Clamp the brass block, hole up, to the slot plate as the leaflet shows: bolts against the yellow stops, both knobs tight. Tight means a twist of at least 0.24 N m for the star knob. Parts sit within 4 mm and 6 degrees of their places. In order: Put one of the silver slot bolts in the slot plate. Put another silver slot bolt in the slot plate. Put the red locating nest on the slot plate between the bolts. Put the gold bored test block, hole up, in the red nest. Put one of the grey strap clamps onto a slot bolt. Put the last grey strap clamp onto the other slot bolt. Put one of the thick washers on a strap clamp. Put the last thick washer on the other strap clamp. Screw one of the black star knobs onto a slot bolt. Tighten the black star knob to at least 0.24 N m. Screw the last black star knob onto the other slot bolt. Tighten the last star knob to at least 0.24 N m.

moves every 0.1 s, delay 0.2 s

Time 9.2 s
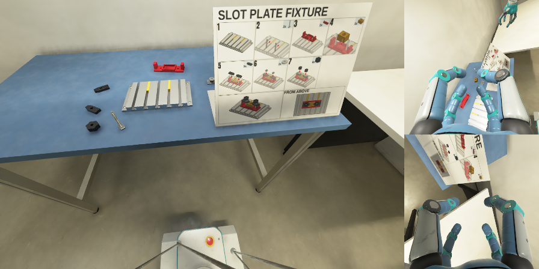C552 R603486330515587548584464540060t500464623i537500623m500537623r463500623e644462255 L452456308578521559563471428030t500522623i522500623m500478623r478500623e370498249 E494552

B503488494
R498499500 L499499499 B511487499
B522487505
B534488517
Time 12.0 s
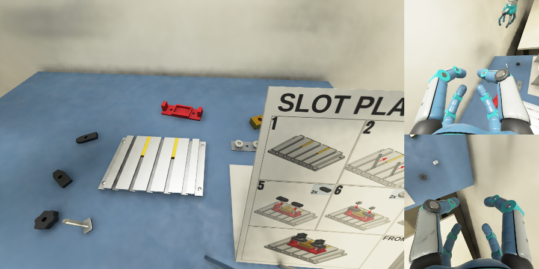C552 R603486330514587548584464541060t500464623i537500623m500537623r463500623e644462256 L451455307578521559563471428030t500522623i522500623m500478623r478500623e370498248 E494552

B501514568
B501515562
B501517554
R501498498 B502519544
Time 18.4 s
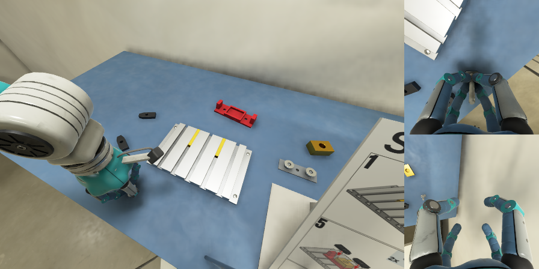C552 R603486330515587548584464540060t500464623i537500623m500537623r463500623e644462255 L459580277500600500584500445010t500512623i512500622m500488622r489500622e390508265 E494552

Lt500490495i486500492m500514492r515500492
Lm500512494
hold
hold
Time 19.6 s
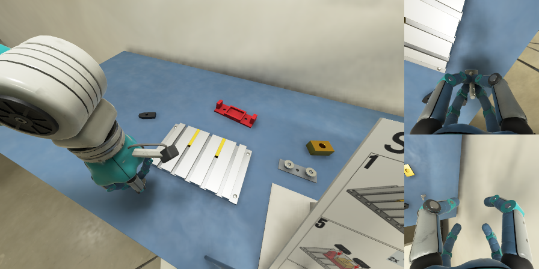C552 R603486330515587548584464540060t500464623i537500623m500537623r463500623e644462255 L470572278500600500560500420002t500509621i508500620m500493621r493500621e399504274 E494552

L520505502500519500500
L512503502500512500500
R500498499 L505501500
hold
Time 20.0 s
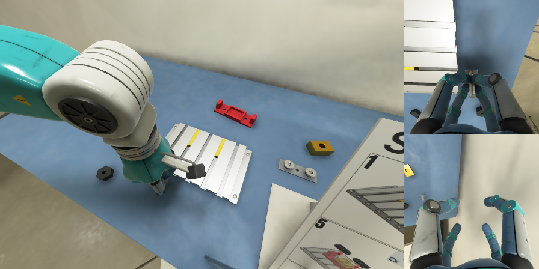C552 R603486330515587548584464540060t500464623i537500623m500537623r463500623e644462255 L479574279500600500535500406002t500509621i508500620m500493621r493500621e409503278 E494552

hold
L500499500
hold
R500499499 L500500500501500499500
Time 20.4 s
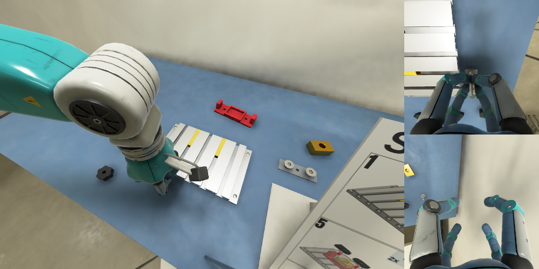C552 R603486330515587548584464540060t500464623i537500623m500537623r463500623e644462255 L479575279500600500534500406002t500509621i508500620m500493621r493500621e410503278 E494552

L500500499503500497500
L499501499504500496500
L499501500504499496500
L500501502504499497500
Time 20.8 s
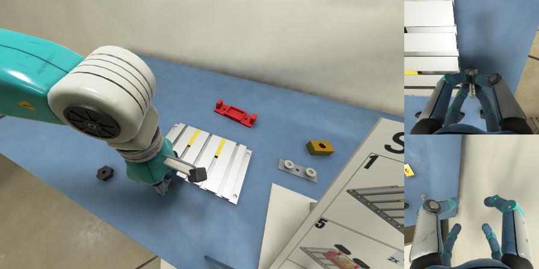C552 R603486330515587548584464540060t500464623i537500623m500537623r463500623e644462255 L480575280503600503534502406002t500509621i508500620m500493621r493500621e408504277 E494552

L502501504504500498500
L503500504
L502500504
L501500503
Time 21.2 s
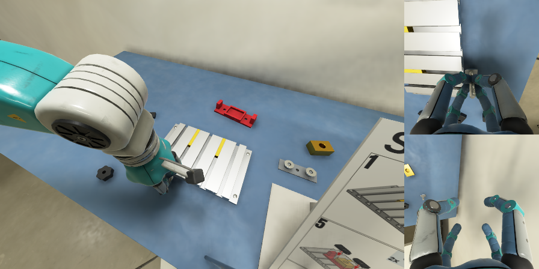C552 R603486330515587548584464540060t500464623i537500623m500537623r463500623e644462255 L480576281506599508535505406002t500509621i508500620m500493621r493500621e407505277 E494552

L501500502
L501500501498500500500
L501500502497500501500
L501499502497500502500
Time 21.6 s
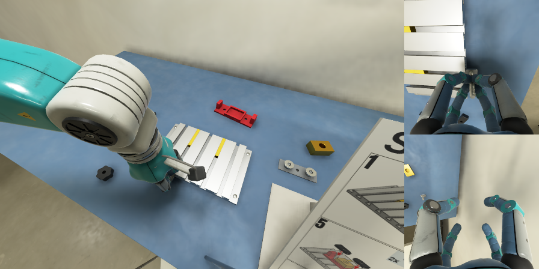C552 R603486330515587548584464540060t500464623i537500623m500537623r463500623e644462255 L481577282506600507535504406002t500509621i508500620m500493621r493500621e407504277 E494552

L501498502497500502500
L501498503497500501500
L501499503497500501500
L501499502498500501500
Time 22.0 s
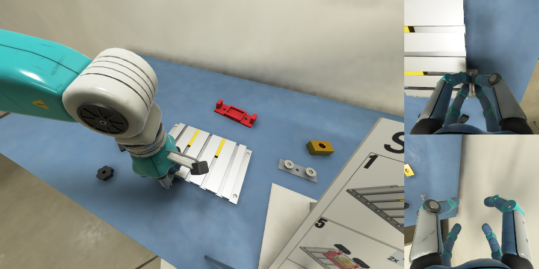C552 R603486330515587548584464540060t500464623i537500623m500537623r463500623e644462255 L481576283504600502535501406002t500509621i508500620m500493621r493500621e409504278 E494552

hold
Lt500492496i487501493m501513492r514501491
hold
hold
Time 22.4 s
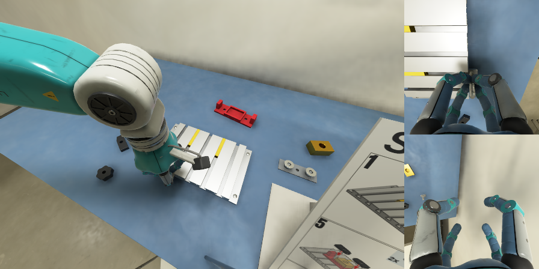C552 R603486330515587548584464540060t500464623i537500623m500537623r463500623e644462255 L481576284503600500535499406002t500509621i508500620m500493621r493500621e410503279 E494552

hold
L499500499
hold
L499500500
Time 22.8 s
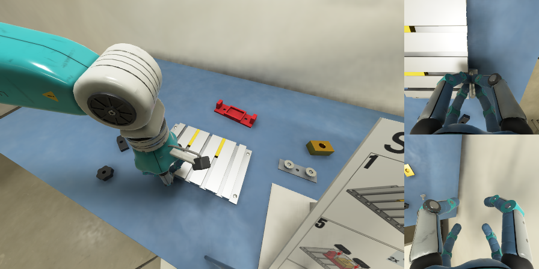C552 R603486330515587548584464540060t500464623i537500623m500537623r463500623e644462255 L481576284503600501535499406002t500509622i508500621m500493621r493500621e410503279 E494552

hold
hold
L502499503499499502500
L504499507498499503500
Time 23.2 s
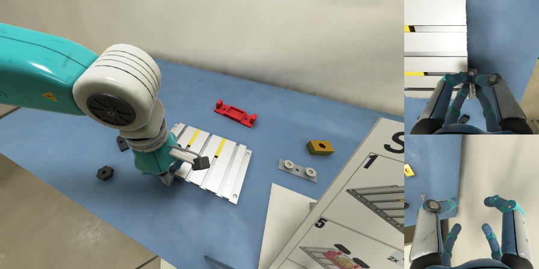C552 R603486330515587548584464540060t500464623i537500623m500537623r463500623e644462255 L481576284503600501535499406002t500509622i508500621m500493621r493500621e410503279 E494552

L506499511498499503500
L507499514499499502500
L509499519
L511499523499500501500
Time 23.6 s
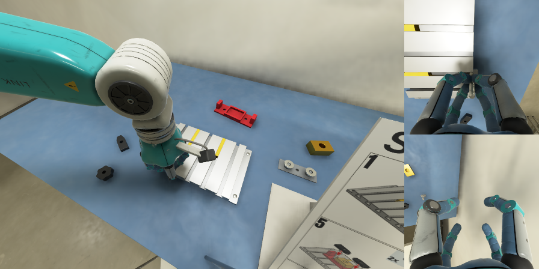C552 R603486330515587548584464540060t500464623i537500623m500537623r463500623e644462255 L483576288499600498536498407002t500509622i508500621m500493621r493500621e415503280 E494552

L512499526
L511499526t500492495i487501492m501512492r514501491
L509499520500500500500i487501492m501512492r514501491
L506499514i487501493m501512493r514501491
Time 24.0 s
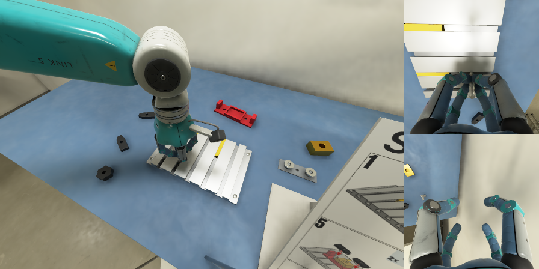C552 R603486330515587548584464540060t500464623i537500623m500537623r463500623e644462255 L488576298499600496536497407002t500509622i508500621m500493621r493500621e422501283 E494552

L504499510499500501500i487501493m501512493r514501491
L503499506i487501493m501512493r514501491
Li487502492m501511493r514502491
Li487502492m501511493r514502491
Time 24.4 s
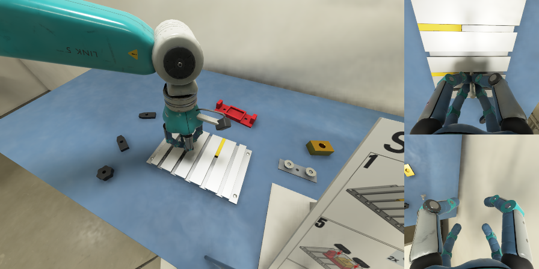C552 R603486330515587548584464540060t500464623i537500623m500537623r463500623e644462256 L490576303498600495536496407002t500509622i508500621m500494621r492500621e426500283 E494552

L500499501i487502492m501511493r514502491
Li487502492m501511493r514502491
L500499500i487502492m501511493r514502491
Li487502492m501511493r515502491
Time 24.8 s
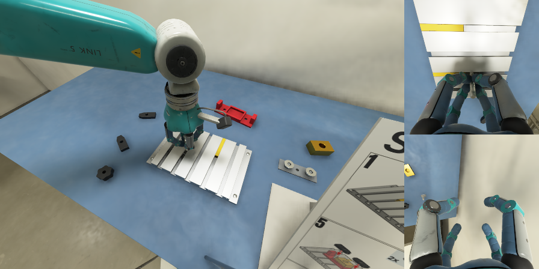C552 R603486330515587548584464540060t500464623i537500623m500537623r463500623e644462256 L490576303498600495536496407002t500509622i508500621m500494620r492500621e426500284 E494552

Li487502492m501511493r515502491
Li487502492m501511493r515502491
Lt500492496i489502494m501509495r513502493
Lt500497498i495501498m500504498r506501497
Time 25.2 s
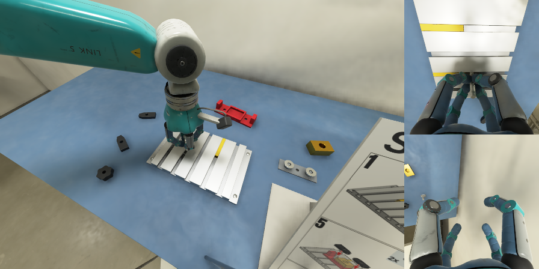C552 R603486330515587548584464540060t500464623i537500623m500537623r463500623e644462255 L490576303498600495536496407002t500509622i508500621m500494621r492500621e426500283 E494552

L500500501t500501500i501500500m500499500r499500500
Lt500502500i502500500m500498500r498500500
Lt500503500i503500500m500497500r497500500
Lt500503500i504500500m500496500r496500500
